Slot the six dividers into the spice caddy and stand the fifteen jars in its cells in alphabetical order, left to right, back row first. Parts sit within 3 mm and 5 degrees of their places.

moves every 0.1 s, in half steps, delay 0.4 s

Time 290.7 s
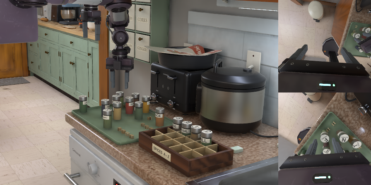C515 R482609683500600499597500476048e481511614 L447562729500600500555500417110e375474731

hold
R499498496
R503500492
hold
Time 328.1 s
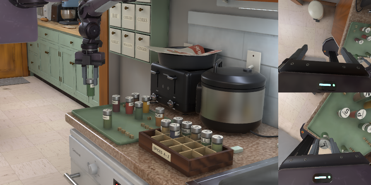C515 R456598650500600500597500476032e492501593 L447562729500600500555500417110e375473731

R566496420
R567496420
R567498420
R569496421
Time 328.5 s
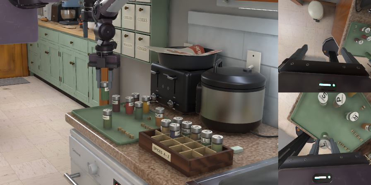C515 R474597631500600500597500476032e495497564 L447562729500600500555500417110e374474731

R567496420e472500430
R565496421e471500438
R567494422e470504442
R567494422e472506454
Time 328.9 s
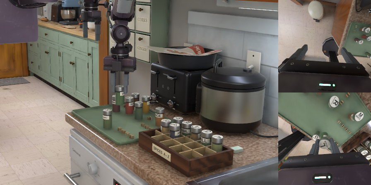C515 R489596613500600500597500476032e490498543 L447562729500600500555500417110e375473731

R567496422e476506461
R567496422e479506469
R567496422e484506479
R566496424e488504485
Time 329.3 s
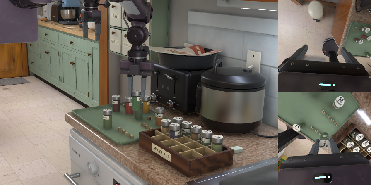C515 R505596595500600500597501476032e483499529 L447562729500600500555500417110e375473731

R563494427e494500494
R560494430
R553496436
R543498446
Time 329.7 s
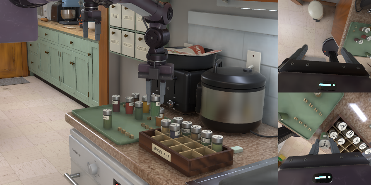C515 R518595580499600500597501476032e479500523 L447562729500600500555500417110e375473731

R535502457
R526504469
R512502483
hold
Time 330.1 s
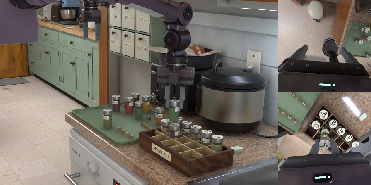C515 R532595564499600501597501476032e477501522 L447562729500600500555500417110e375473731

R496498501
hold
hold
hold
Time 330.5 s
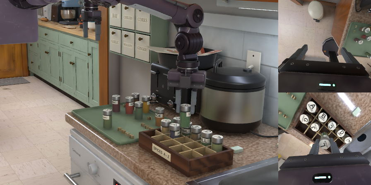C515 R539596557499600500597501476032e478501523 L447562729500600500555500417110e375473731

R495498502
R494496504
R495496502
hold
hold
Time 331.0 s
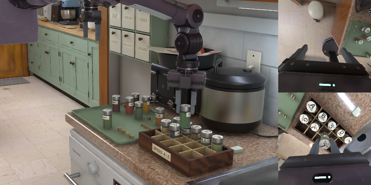C515 R539596557500600500597500476032e478501523 L447562729500600500555500417110e375473731

R496520499
R494544498
R494560498
R498566499
R497556501e515526518 Le509500499
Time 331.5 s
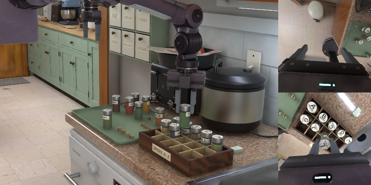C515 R539597558500600500597500476032e478501523 L447562729500600500555500417110e375473731

R497538501
R494520498
hold
hold
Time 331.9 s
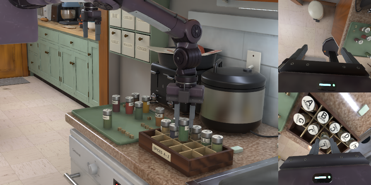C515 R538611557499600500597501476032e481505526 L447562729500600500555500417110e375473731

hold
R497498501
R499500502
R497502501
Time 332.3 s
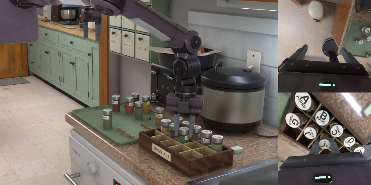C515 R538615557500600500597500476032e481506527 L447562729500600500555500417110e375473731

R496502501500500500510
hold
hold
hold
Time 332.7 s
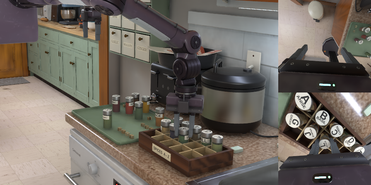C515 R538615557500600500597500476032e482507527 L447562729500600500555500417110e375473731

hold
hold
R498478499
R497456503
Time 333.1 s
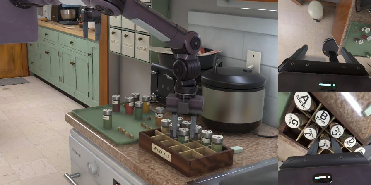C515 R538616557500600500597500476042e482507527 L447562729500600500555500417110e375473731

R490442522
R486442544498500499505
R481460570
R476484589500500500500
R476498595e530494547
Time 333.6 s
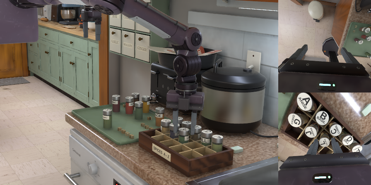C515 R538611557500600500597500476042e481506526 L447562729500600500555500417110e375473731

R476500595
R474498595
R472498594
R474498595
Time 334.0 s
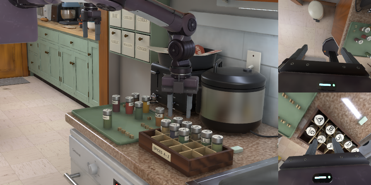C515 R535603572500600500597500476047e482504528 L447562729500600500555500417110e375473731

R475498593
R476500589e523502570
R479504582e521502570
R480508572e515506565
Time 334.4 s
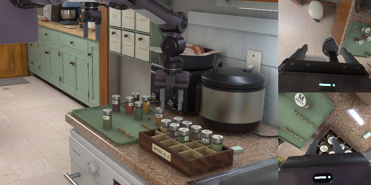C515 R530603593500600499597500476047e489504539 L447562729500600500555500417110e375473731

R482516561e510512559
R486522544e507514550
R490522526
R495512513
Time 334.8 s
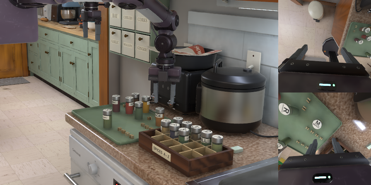C515 R525604615500600499597500476047e494505556 L447562729500600500555500417110e375473731

R497504501
hold
hold
hold
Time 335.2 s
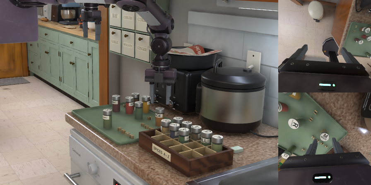C515 R522608624500600499597500476047e495506563 L447562729500600500555500417110e375473731

hold
hold
R499498497
hold
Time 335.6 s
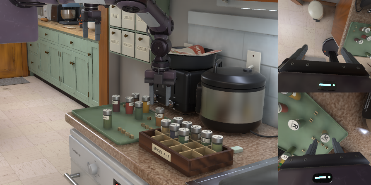C515 R522609624500600500597500476047e495507563 L447562729500600500555500417110e375473731

R499498497
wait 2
R498520499
R500542500
R498546499
R498534499
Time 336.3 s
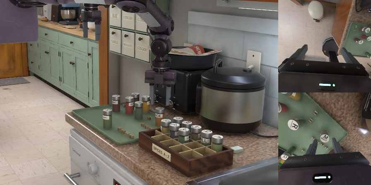C515 R523609624500600500597500476047e495507563 L447562729500600500555500417110e375473731

R496518499
hold
hold
R499498497500500500475
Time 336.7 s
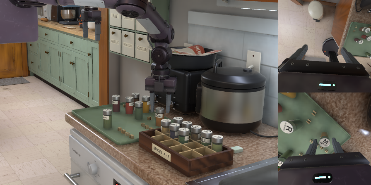C515 R523618624500600499597500476047e495512566 L447562729500600500555500417110e375473731

hold
hold
hold
hold
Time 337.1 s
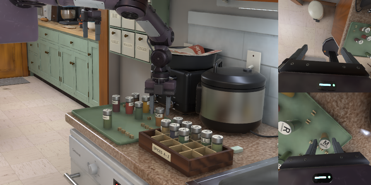C515 R523619624500600500597500476047e495512566 L447562729500600500555500417110e375473731

hold
hold
hold
R496476499
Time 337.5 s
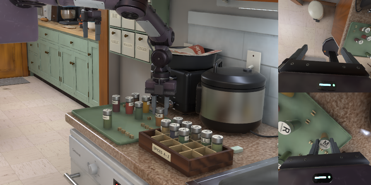C515 R523619624500600499597500476033e495512566 L447562729500600500555500417110e375473731

R497452497
R501430492
R504418478e497458473
R511424453
R517442430500500500500
R521466414
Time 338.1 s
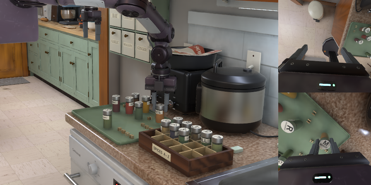C515 R523614624500600500597500476033e495510564 L447562729500600500555500417110e375473731

R524486405
R526494401
R527494403
R524494404e479492458
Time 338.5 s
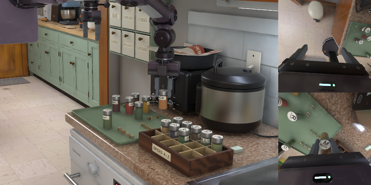C515 R526597612500600500597500476033e492501549 L447562729500600500555500417110e374473731

R525494403e480494463
R525492403
R523494402
R524492405
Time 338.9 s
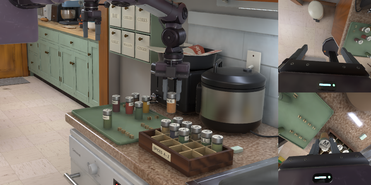C515 R532596593500600500597500476033e488502538 L447562729500600500555500417110e375473731

R523494406
R522496416
R517496430
R512500445
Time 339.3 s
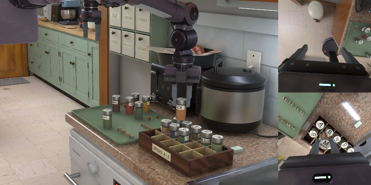C515 R539595568500600500597500476033e481502526 L447562729500600500555500417110e375474731

R506504460
R501502479
R499498496
R497498501
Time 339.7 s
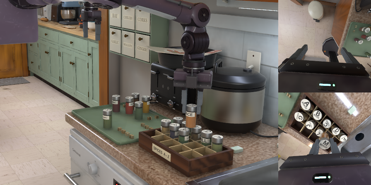C515 R544595551500600501597500476033e478503523 L447562729500600500555500417110e375474731

hold
hold
hold
R495496502
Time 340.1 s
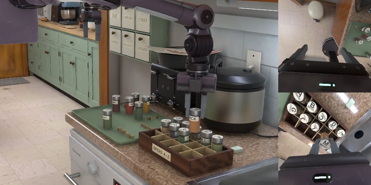C515 R545596546500600500597500476033e478503523 L447562729500600500555500417110e375474731

hold
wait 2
R496518501
R496542501
R496562501e517510523
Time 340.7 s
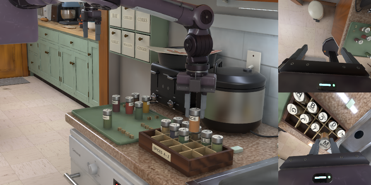C515 R545596547500600500597500476033e478503523 L447562729500600500555500417110e375474731

R497568501e524510528
R498558499
R496540501
R494518500
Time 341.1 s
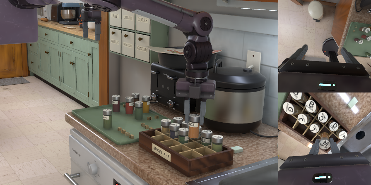C515 R545603547500600500597500476033e479504524 L447562729500600500555500417110e375474731

hold
hold
hold
R497500501
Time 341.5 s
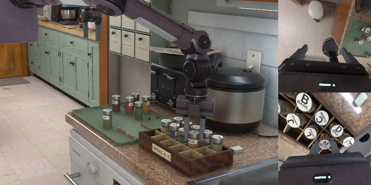C515 R545615547500600500597500476033e482507528 L447562729500600500555500417110e375473731

R499502502
R497502501
R496500499500500500510
R496498499
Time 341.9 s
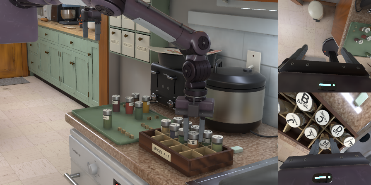C515 R545615547500600500597500476033e482507528 L447562729500600500555500417110e375473731

hold
hold
hold
hold
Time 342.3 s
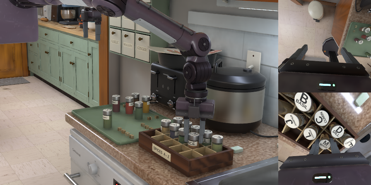C515 R545616547500600500597500476033e483507528 L447562729500600500555500417110e375473731

R496474501
R494450504498500499505
R488440527
R478444554
R469466580500502500500
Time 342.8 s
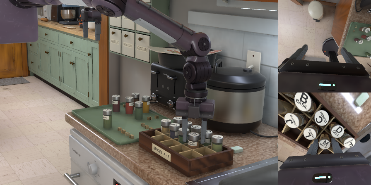C515 R545615547500600500597500476043e482507528 L447562729500600500555500417110e375473731

R463488597500506500500
R462498603500508500500
R462500603502508501500e526494539 Le507502498
R460498603502508501500
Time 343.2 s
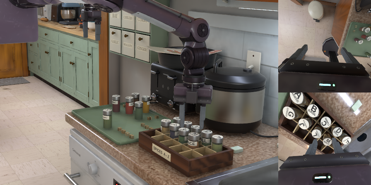C515 R543604553500600500597500476048e480504525 L447562729500600500555500417110e375473731

R460496603500510500500
R459498602500510500500
R459498602502508501500
R460498603502508501500e528498568
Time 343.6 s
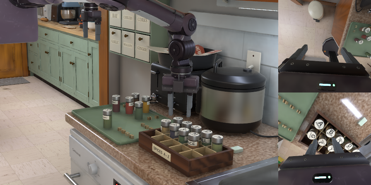C515 R534603578500600500596500470048e485503532 L447562729500600500555500417110e375473731

R460498603500510500500
R462498603500510500500
R461500601500508500500
R461498601500508500500
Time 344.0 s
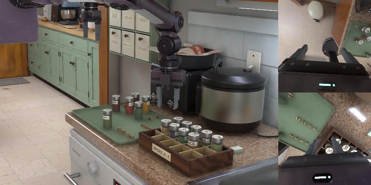C515 R527603598500600500593500464048e489504541 L447562729500600500555500417110e375473731

R461498601502510501500
R461498601502510501500e504508593
R462498599500510500500e498506599
R461498601501508498500e491506601
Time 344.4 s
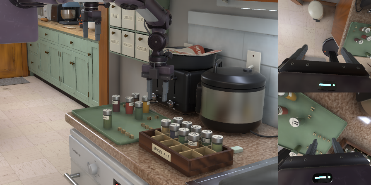C515 R519603621500600499591500458048e494505557 L447562729500600500555500417110e375473731

R462498599500508500500
R465500590500512500500
R467504579502512501500e475502587
R472508571503508499500e471500579
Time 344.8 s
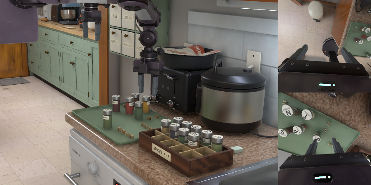C515 R511603644500600500587500451048e495507577 L447562729500600500555500417110e375473731

R477512564e468510576
R481522546
R487526529
R493516512
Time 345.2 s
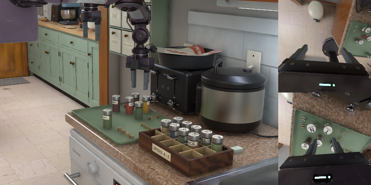C515 R503604665499600499583500444048e491508597 L447563729500600500555500417110e375473731

hold
hold
R499498496
hold
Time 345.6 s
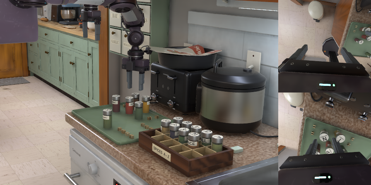C515 R499609677500600500582500443048e485511609 L447562729500600500555500417110e374473731

R499502497
R499520497
R499538497
R499542496
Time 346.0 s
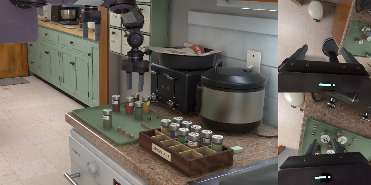C515 R499609677500600500582500443048e485511609 L447562729500600500555500417110e375473731

R499536496
R499520496500500500500
hold
hold
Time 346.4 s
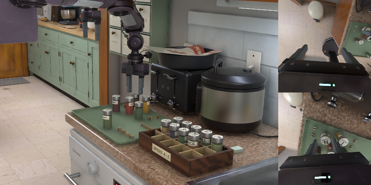C515 R499614678500600500582500443048e484514611 L447562729500600500555500417110e374473731

R497498497500500500474
hold
hold
hold
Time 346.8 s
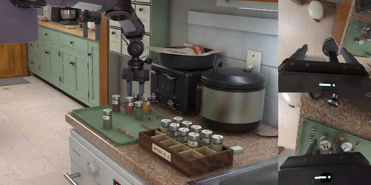C515 R499619677500600500582500443048e482517612 L447562729500600500555500417110e374473731

hold
hold
hold
hold
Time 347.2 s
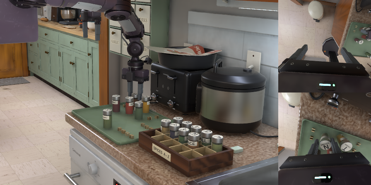C515 R499619678500600500582500443033e482517612 L447562729500600500555500417110e374473731

hold
hold
R499498491
R500498489
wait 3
R499496497
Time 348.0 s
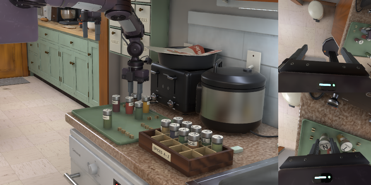C515 R499619677500600500582500443033e482517612 L447562729500600500555500417110e374473731

R499476497
R499452496
R502428490
R504414478
R515426452e527452456
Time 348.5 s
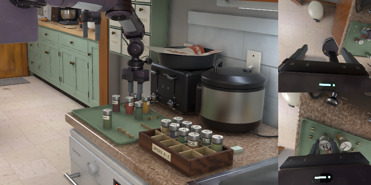C515 R499619677500600500582500443033e482517612 L447562729500600500555500417110e374473731

R526450424e531446439
R532474407500498500500e530464424
R534488402500496500500e525482420
R534498400499494502500e519488418
